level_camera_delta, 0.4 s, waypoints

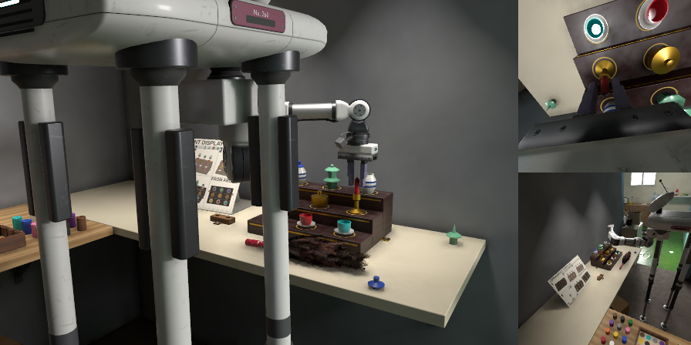R 297 298 1308, 0 100 0, -81 0 58, 26. Base. Camera 485, 0 20 98, 100 2 0

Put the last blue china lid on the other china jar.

R498459470500500500505 B500500500
